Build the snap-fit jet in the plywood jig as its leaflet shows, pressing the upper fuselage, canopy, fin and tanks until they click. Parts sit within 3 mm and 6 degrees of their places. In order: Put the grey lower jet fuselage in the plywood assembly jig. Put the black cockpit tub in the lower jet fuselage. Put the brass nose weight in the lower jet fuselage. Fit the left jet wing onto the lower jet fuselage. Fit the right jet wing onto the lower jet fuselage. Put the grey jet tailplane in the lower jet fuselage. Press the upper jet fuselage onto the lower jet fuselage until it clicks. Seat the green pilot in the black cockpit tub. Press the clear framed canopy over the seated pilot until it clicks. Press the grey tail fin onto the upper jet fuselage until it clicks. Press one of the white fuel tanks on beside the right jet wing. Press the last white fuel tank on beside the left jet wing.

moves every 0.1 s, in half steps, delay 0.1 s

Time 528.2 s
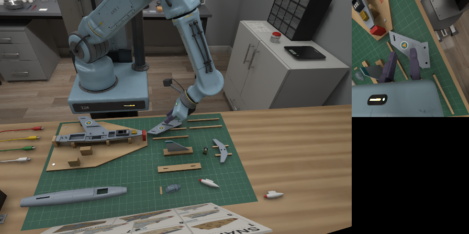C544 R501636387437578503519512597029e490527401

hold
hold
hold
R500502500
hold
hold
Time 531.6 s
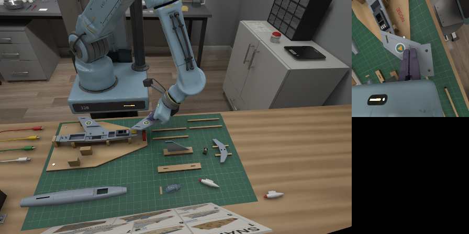C544 R483630378438578501513509599000e480520399

R397478445505486503500
R398484444507486502500
R397488445507486502500
R399492446505484503500
R399498446505484503500
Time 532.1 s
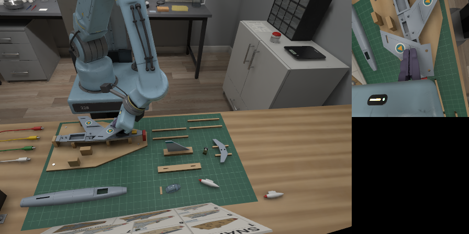C544 R455625363437578497499503600000e465513394

R407508452505486503500
R430524463503488503500
R457536478503492503500
R482532489501496502500
R494520495
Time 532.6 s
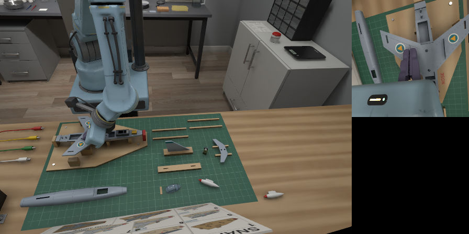C544 R436630353436576493488499599000e459515386

hold
hold
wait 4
R501502497
R503506495500498500500
R504508492
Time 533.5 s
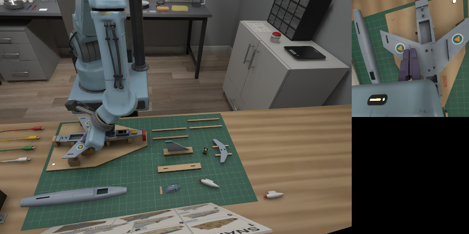C544 R436632353436576493488500599000e461517385

R503506495
R502506499
R500506500
R500506500
R500506500
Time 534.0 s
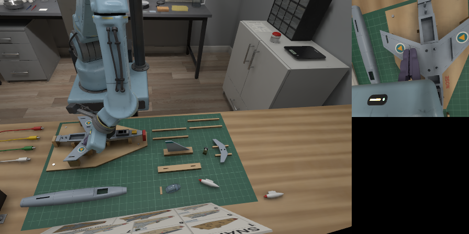C544 R437634352436576492487500599000e462518383

R500506500
R500508500
R500510500
R500508500
R500504500
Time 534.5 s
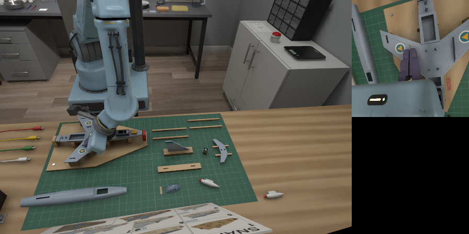C544 R437636352436576492487500599000e463520382

hold
hold
R500500500
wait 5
R500500500500500500510
R500500500500500500507
hold
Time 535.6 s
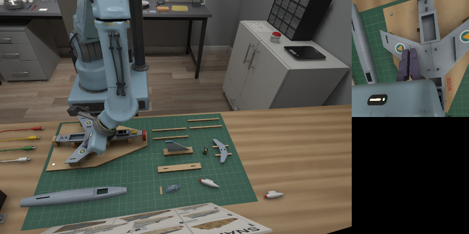C544 R437636352436576492487500599013e463520382

hold
hold
R499500503
R499500504
hold
hold
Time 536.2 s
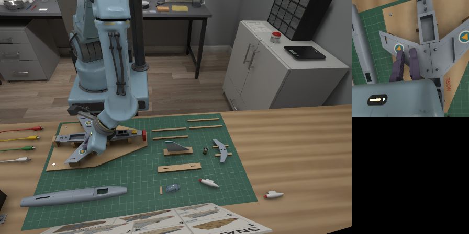C544 R437636353436576492487500599013e463520382

R502490499
R506476500499502498500
R532468502500512494500
R561466506501522489500
R586472506500532485500
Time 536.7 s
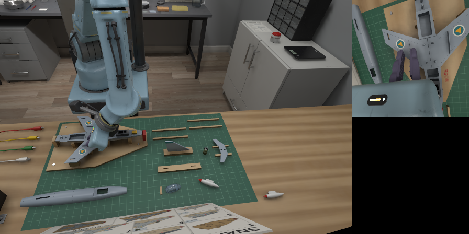C544 R441631353438578496493500600013e461517385

R599480509499540484536
R607490508498542482500
R610494509498542480500
R611496507496544480500
R611500505495544483500
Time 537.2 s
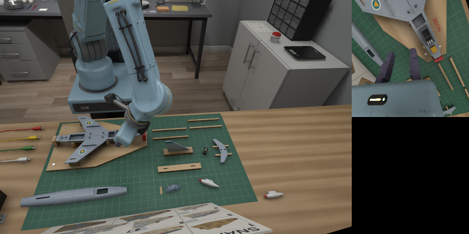C544 R472626355456588515533500594048e462517386

R613502506493544483500
R609502507490542482500
R611504507490542482500
R613504504489542485500
R610506503487542485500
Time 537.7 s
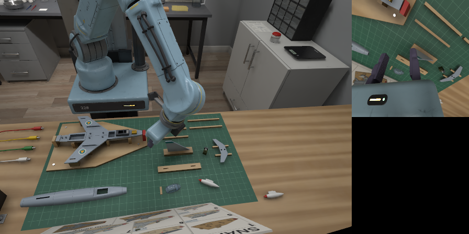C544 R500627357475595521565500576049e468520385

R610506503485542486500
R608508504486542488500
R608508502484542488500
R610510503482544489500
R609514501482544491500
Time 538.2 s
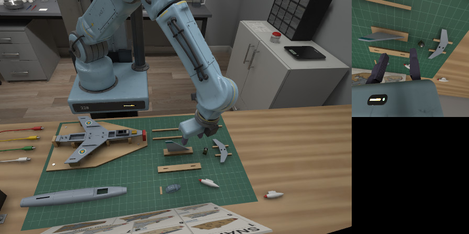C544 R529628358493599514589500545049e480527389

R605520500483540493500
R597524501483538493500
R574532502486528496500
R548538499491516499500
R522532497496506499500
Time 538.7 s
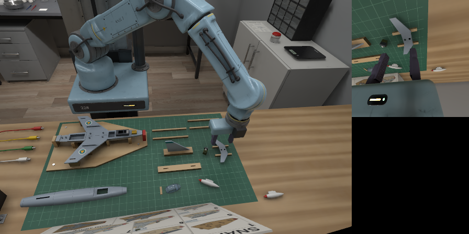C544 R554635358500600501599500514049e496538396

R506518498
R500508500
hold
hold
hold
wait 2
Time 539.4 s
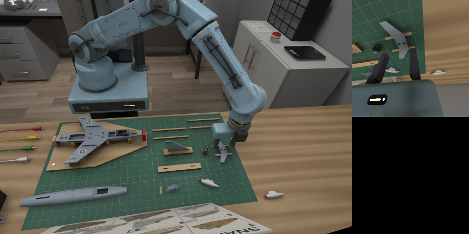C544 R555639358500600500599500513049e499542396

hold
R499508503500500500487
R497518503
R493528504503500501500
R493530504
R495524504
R496514501
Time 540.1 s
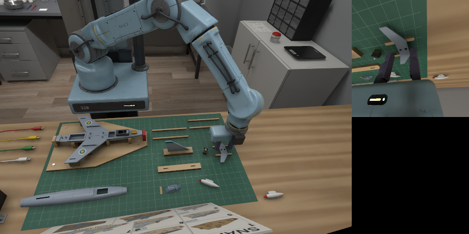C544 R554644359500600501599500513036e500544395

R497506499
hold
R500500500
R500500500500502500464
hold
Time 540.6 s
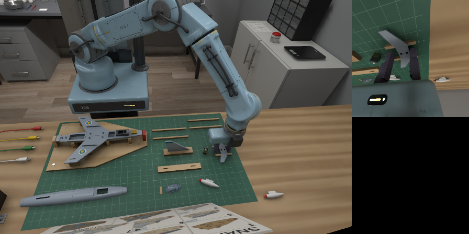C544 R554646359500600501599500513036e501545395

hold
hold
hold
hold
hold
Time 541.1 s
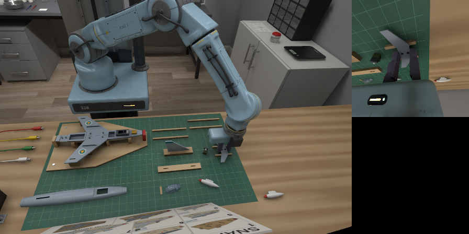C544 R554646359500600501599500512022e501545395

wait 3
R500488500
R496474501
R479452500
R456440499
R424444499502498499500
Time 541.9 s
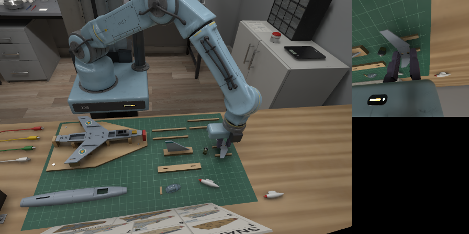C544 R549637359500600501599500512022e496537396

R399460500
R387472500
R384476503
R385482503
R385486501
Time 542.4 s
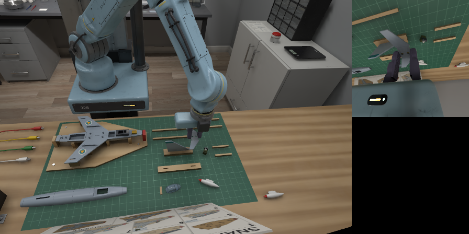C544 R523629359501600501599499513022e481522397

R383488501
R384490503
R384492503
R383492501
R381492502
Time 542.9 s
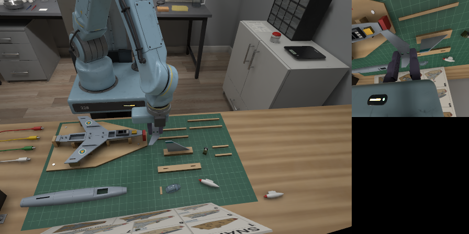C544 R491626360500600501599499513022e463510397

R385494503503498501500
R383496501
R383498501
R382498504
R381500502
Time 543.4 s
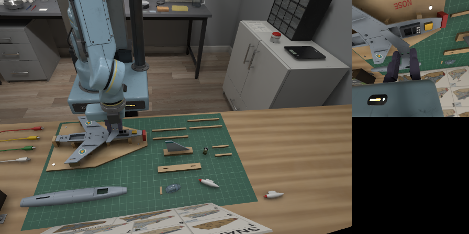C544 R460625360500600502599499514022e445504397

R381502502
R383506501
R385512503
R394518502
R419528503
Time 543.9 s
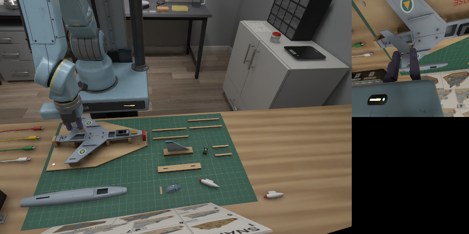C544 R428627361501600502599499514022e428502395

R453536502
R477530501
R493518498
R500508500
hold
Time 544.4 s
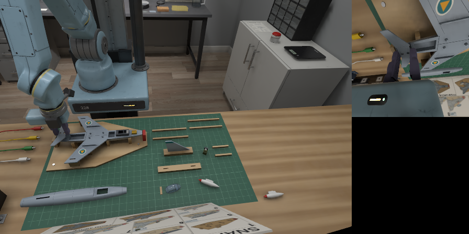C544 R419634361500600502599499514022e420506388

hold
hold
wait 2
R501500497
R502504493
R502506493
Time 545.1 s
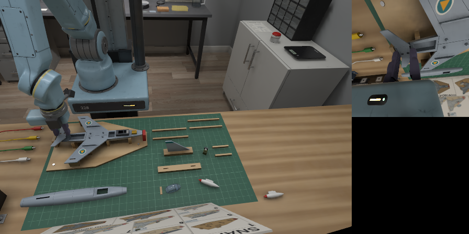C544 R419634361500600502599500514022e421506388

R501508496
R500506500
R500506500
R500506500
R500506500
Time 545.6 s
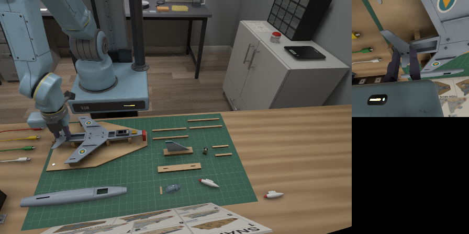C544 R419636360500600502599499514022e421508385

R500506500
R501506502
hold
R500502500
hold
hold
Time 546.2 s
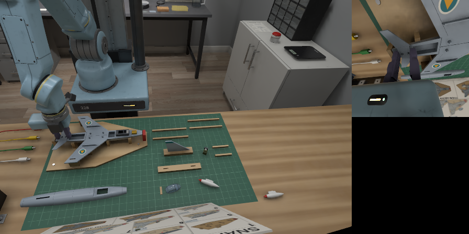C544 R419637360500600502599500514022e421508384

hold
R500500500500498500510
R500500500500498500508
hold
hold
hold
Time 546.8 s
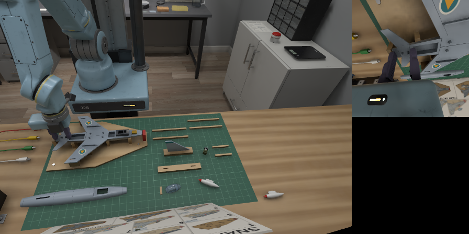C544 R419637360500600502599499514030e420508384

R503500501
hold
hold
hold
R501488497
R503476495502504499500
